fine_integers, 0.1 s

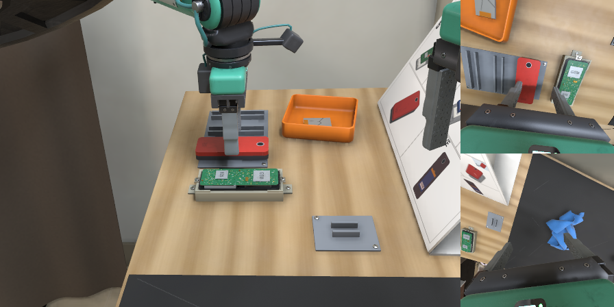R 561 -450 213, 0 0 -100, 0 -100 0, 110. L 545 -25 50, 1 1 -100, -52 -85 -2, 63. Camera 213 -684 452, 38 77 -51, 88 -47 -5
56070,-45005,21320,-31395,-6,32,11000,54456,-2485,5000,-30095,8494,-76,6332

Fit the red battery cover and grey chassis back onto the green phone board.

56053,-45043,21312,-31406,-3,16,11000,55256,-592,4712,-30089,8494,-62,6332
